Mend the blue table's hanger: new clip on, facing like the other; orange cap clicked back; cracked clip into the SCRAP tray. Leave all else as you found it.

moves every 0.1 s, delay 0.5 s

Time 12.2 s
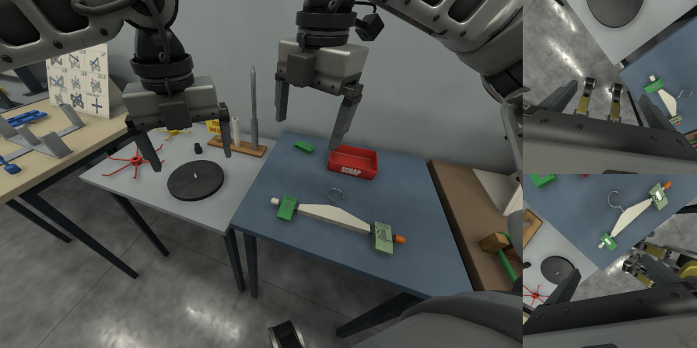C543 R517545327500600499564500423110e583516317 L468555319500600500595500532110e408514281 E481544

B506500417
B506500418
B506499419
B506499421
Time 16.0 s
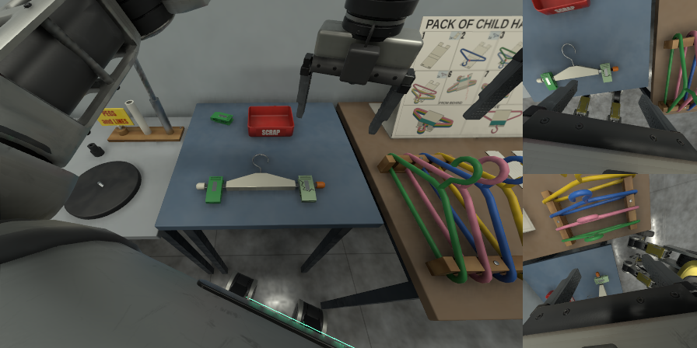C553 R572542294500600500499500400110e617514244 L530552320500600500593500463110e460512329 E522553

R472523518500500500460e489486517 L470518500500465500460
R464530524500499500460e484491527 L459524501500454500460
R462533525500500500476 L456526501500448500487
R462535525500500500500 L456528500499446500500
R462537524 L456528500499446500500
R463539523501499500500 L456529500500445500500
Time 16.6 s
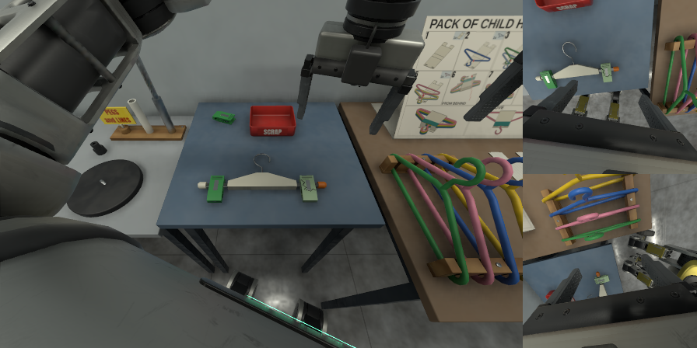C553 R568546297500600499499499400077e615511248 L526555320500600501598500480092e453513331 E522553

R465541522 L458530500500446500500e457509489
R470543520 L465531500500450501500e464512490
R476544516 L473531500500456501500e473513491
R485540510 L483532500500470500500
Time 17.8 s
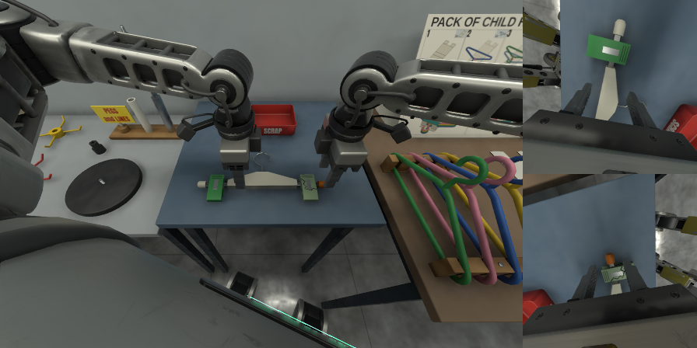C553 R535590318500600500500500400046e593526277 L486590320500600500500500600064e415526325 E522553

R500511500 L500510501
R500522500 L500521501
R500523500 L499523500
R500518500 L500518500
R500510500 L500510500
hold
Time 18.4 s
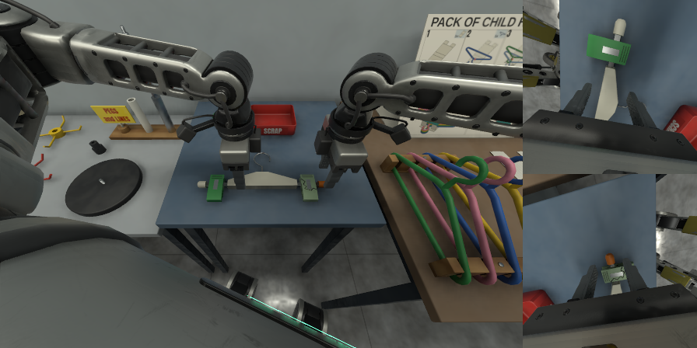C553 R535590318500600500500500400046e593527277 L486590320500600500500500600064e415527325 E522553

R500500500
L500500500
R500500500500500500460 L500500500500500500460
R500500500500500500460 L500500500500500500460
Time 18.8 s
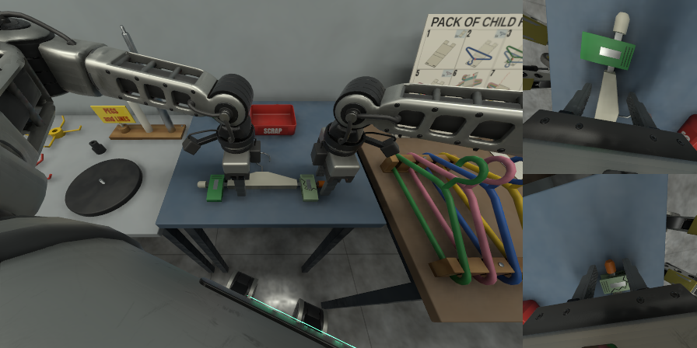C553 R535599318500600500500500400046e593531277 L486599321500600500500500600064e415531326 E522553

R500500500500500500460 L500500500500500500460
R500500500500500500483 L500500500500500500466
R501500500
R505500500
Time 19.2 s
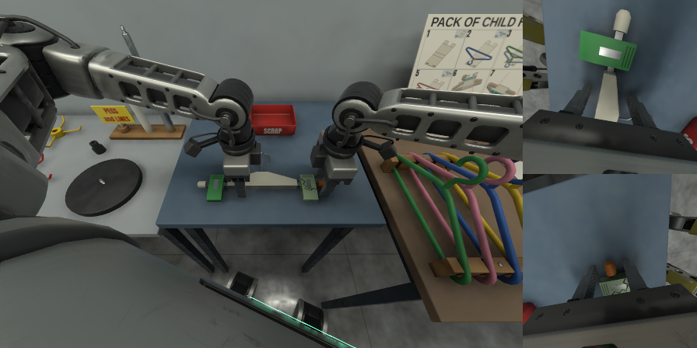C553 R535599318500600500500500400044e593531277 L486599320500600500500500600064e415531326 E522553

R510500500
R515500501
R518501501
R514500500e509495493
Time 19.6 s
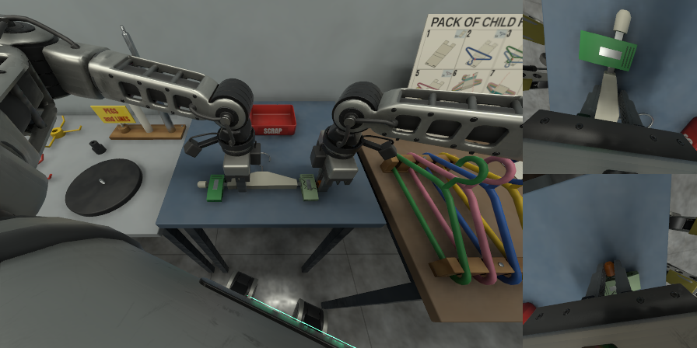C553 R535599318500600500500500400016e593531277 L486599320500600500500500600033e415531326 E522553

R513500500
R509500500
hold
hold
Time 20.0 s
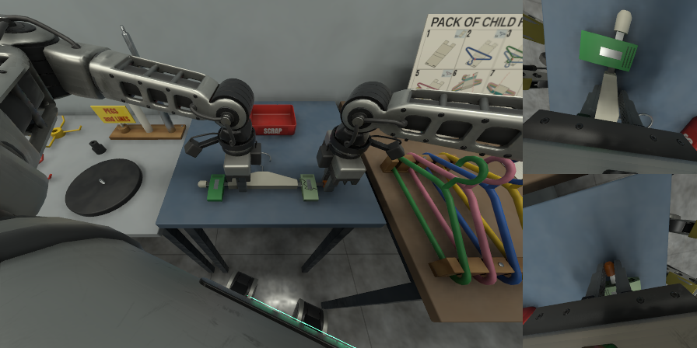C553 R540599319500600500500500400016e596531275 L486599320500600500500500600033e415531326 E522553

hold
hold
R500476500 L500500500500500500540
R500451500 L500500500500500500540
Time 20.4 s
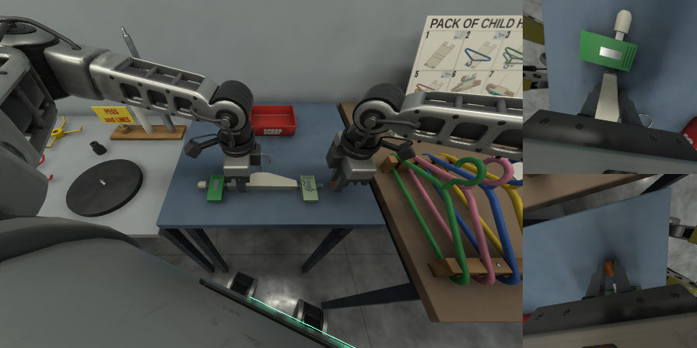C553 R544600318500600500500500400016e598530273 L486600320500600500500500600033e415531326 E522553

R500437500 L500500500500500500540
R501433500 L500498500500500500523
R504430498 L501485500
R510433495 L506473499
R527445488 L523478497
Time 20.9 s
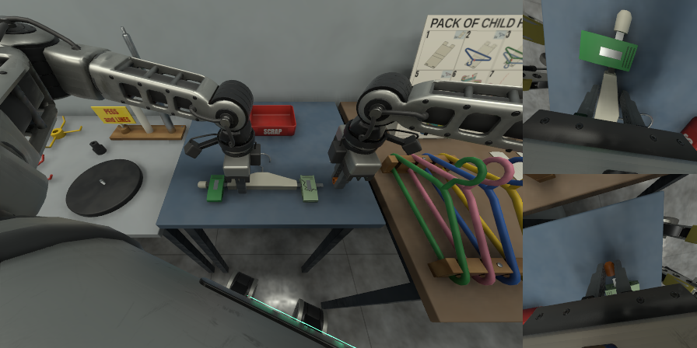C553 R544589319500600500500500400017e599525273 L486600320500600500500500600069e415531326 E522553

R546459481 L541490495
R558476475 L551497494
R560488474 L552499494e554499512
R551494478e516501476 L551500493e554498507
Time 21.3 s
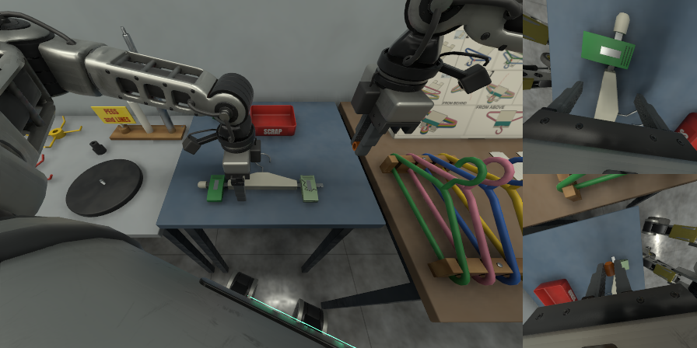C553 R546559317500600500500500400017e599511269 L487594320500600501500499600092e416529326 E522553

R538497483e515505472 L549502494500501500500
R520500491e508504482 L540510495
R506499497 L529516497
L514520499
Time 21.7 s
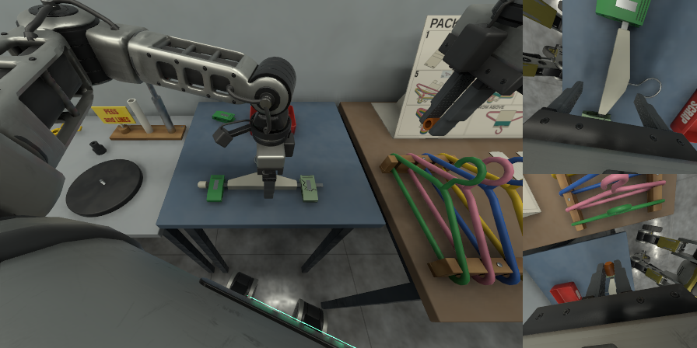C553 R565548309500600500500500400016e609509257 L504591318500600500500500600092e431528331 E522553

L503519500
L500511500
hold
hold
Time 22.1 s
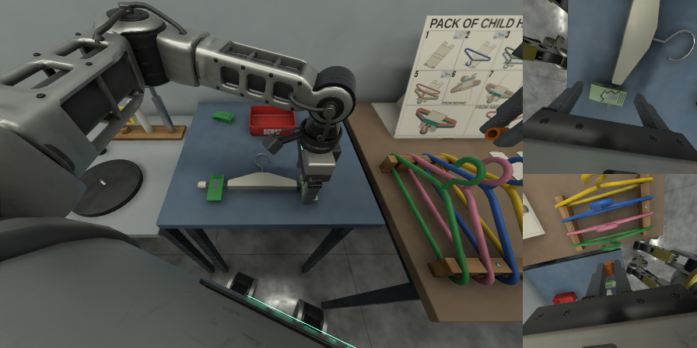C553 R579546303500600500500500400016e616510244 L525595316499600500501500600092e456530332 E522553

L500500500
L500500500500500500473
hold
hold
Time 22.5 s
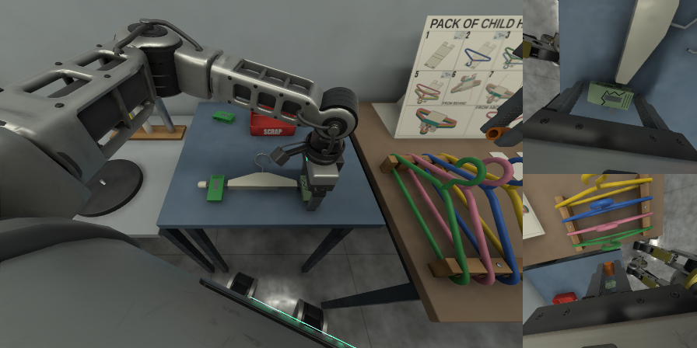C553 R579546303500600500500500400016e616510244 L526600316500600500501500600092e457533332 E522553

L500500500500500500494
L502500500
L512500500
L524500500
R501500500 L530500500
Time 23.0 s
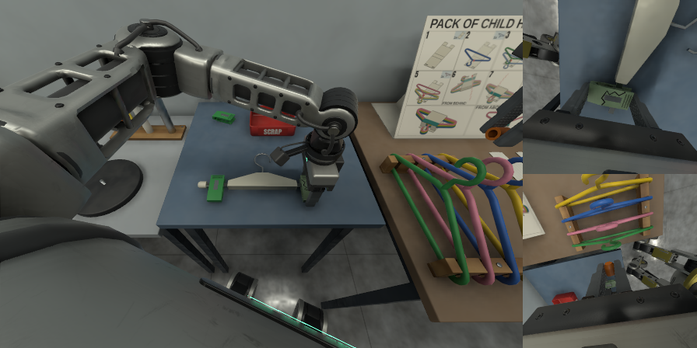C553 R579546303500600500500500400016e616510244 L526600316500600500501500600069e457533332 E522553

L529498500
L524485499500502499500
L518471501500505499500
L505459509500512500500
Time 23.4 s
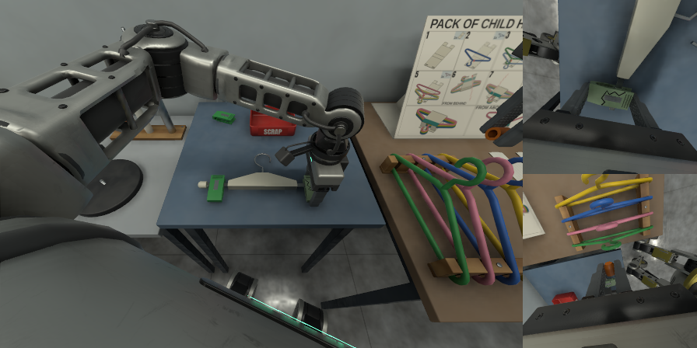C553 R579546303500600500500500400016e616510244 L531600316500600500501500600069e462534331 E522553

L492457519500518500500
L480472534500519500500
L473490545500518500500
L470499551500518500500
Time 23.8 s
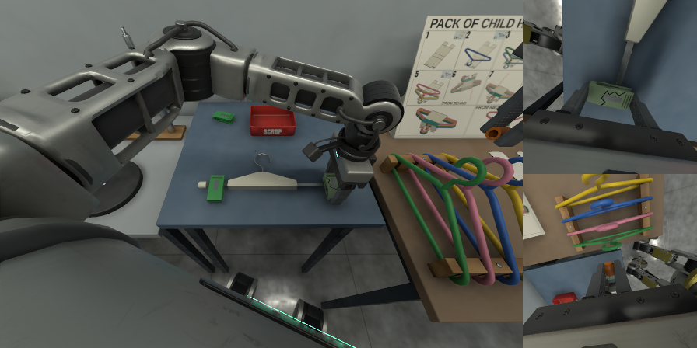C553 R579546303500600500500500400016e616510244 L542594316500600500504500600069e471531328 E522553

L469501552500518500500
L469501552500518500500
L470500552501518500500
L470500552501518500500
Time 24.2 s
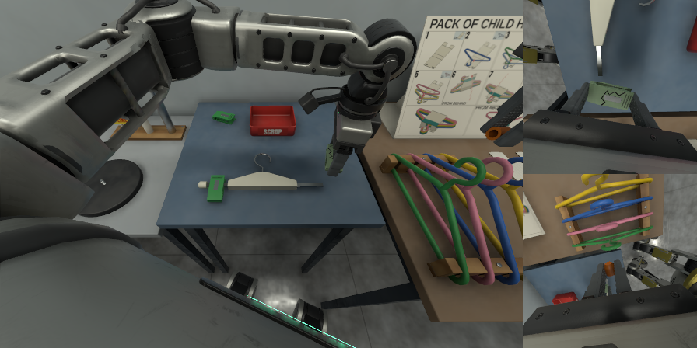C553 R579546303500600500500500400016e616510244 L535581329500600500531500595069e463525331 E522553

L470501552501518500500
L470503551500519500500
L472507547500520500500
L480524533501519500500
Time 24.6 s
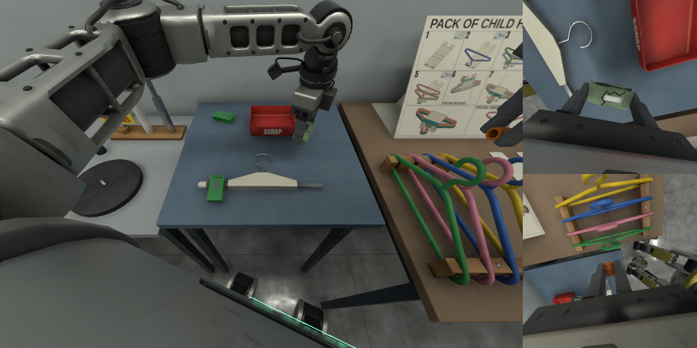C553 R579546303500600500500500400016e616510244 L521581352500600500556500583069e452526332 E522553

L491539516501517500500
L498539505501511501500
L500527501
L501514500500501500500
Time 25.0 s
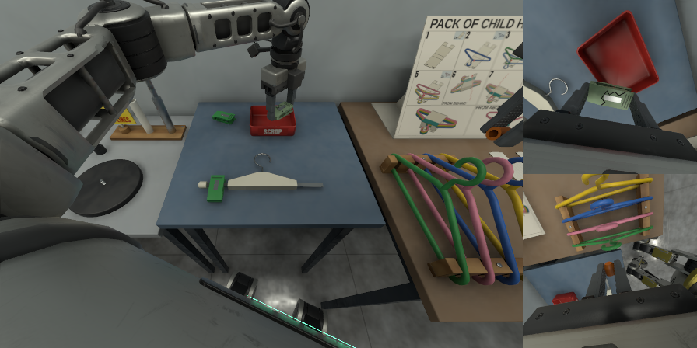C553 R579546303500600500500500400016e616510244 L508583374501600499577500564069e449528333 E522553

hold
hold
L500499499
hold
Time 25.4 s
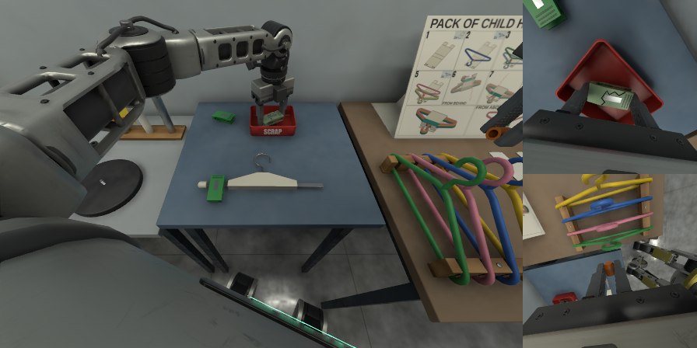C553 R579546303500600500500500400016e616510244 L506598379500600500586500551069e451535332 E522553

hold
L500500500500500500513
hold
hold
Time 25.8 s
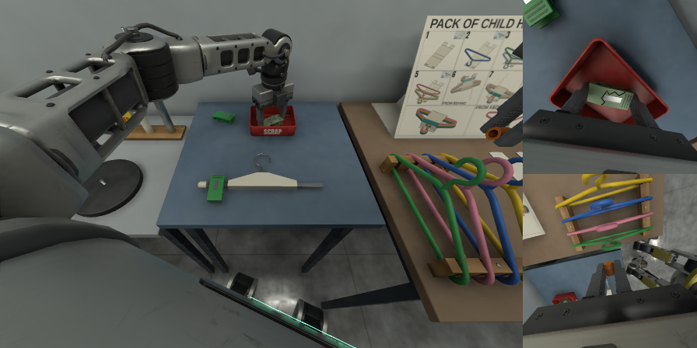C553 R579546303500600500500500400016e616510244 L506599379500600500586500550069e451536332 E522553

hold
L500498500
L500483500
L498468501500502500500
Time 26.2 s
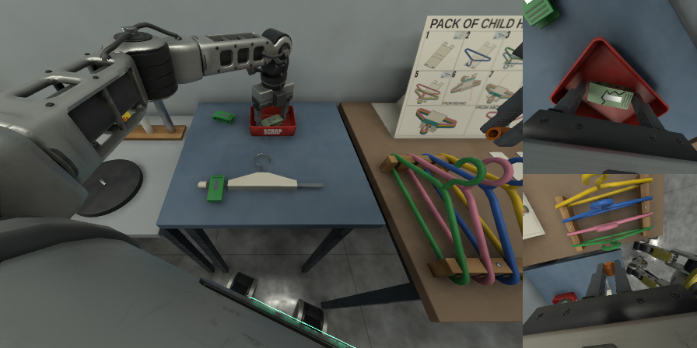C553 R579546303500600500500500400016e616510244 L506599379500600500586500550082e451535332 E522553

L489463502500511500500
L477469504500521500500
L463482507500525500500
L453494509500526500500
L448500510500526500500
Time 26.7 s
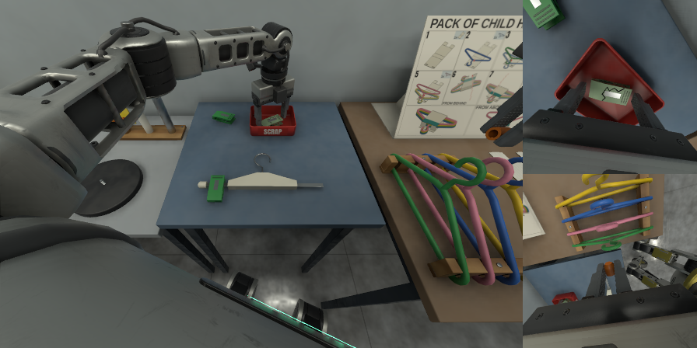C553 R579546303500600500500500400016e616510244 L505592379500600500587500549082e450532333 E522553

L448501510500525500500e466497494
L450504509499526500500
L455507508500526500500
L472516505500521500500
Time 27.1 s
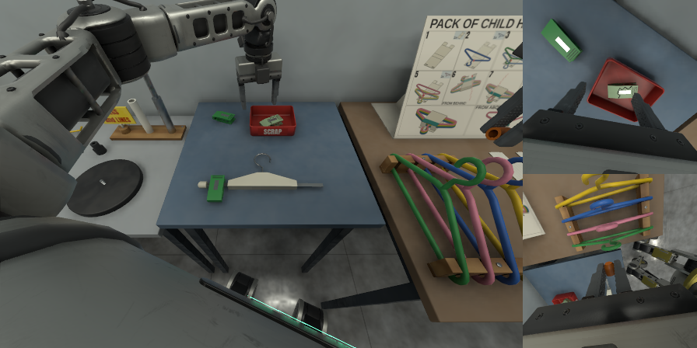C553 R579546303500600500500500400016e616510244 L490583382500600500599500517082e438528332 E522553

L490521502500515500500
L499515501500508501500
L500505500
hold
